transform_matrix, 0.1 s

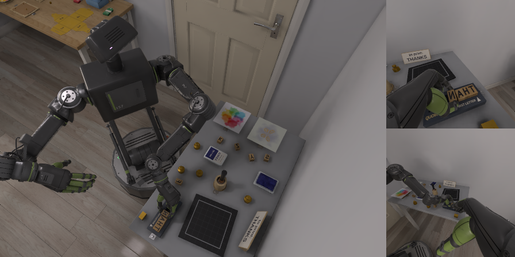R 403 -255 294, -32 51 -80, 85 53 0, 96, tips 15 -12 123, 21 106 124, 4 106 125, -13 107 122, -28 104 102. L 599 -43 40, 36 -40 -84, -84 -53 -11, 15, tips 15 -25 124, 15 -65 125, 6 -45 62, -10 -42 56, -22 -41 51. Base. Camera 895 -56 1113, -49 23 -84, 44 90 0
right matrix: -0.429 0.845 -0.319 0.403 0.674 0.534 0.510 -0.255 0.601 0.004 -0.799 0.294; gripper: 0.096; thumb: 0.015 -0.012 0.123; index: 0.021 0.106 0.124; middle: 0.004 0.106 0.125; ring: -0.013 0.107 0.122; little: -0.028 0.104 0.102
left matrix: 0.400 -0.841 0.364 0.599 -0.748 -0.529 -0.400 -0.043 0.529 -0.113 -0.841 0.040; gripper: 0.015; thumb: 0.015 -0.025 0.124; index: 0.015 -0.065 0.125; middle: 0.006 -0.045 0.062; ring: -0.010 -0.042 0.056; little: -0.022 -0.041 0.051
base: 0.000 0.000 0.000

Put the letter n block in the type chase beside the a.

right matrix: -0.428 0.845 -0.319 0.403 0.675 0.534 0.509 -0.255 0.600 0.003 -0.800 0.294
left matrix: 0.445 -0.846 0.293 0.603 -0.721 -0.533 -0.443 -0.043 0.531 -0.014 -0.847 0.037; gripper: 0.000; thumb: 0.016 -0.037 0.121; index: 0.016 -0.054 0.122; middle: 0.006 -0.044 0.063; ring: -0.010 -0.042 0.057; little: -0.021 -0.041 0.052
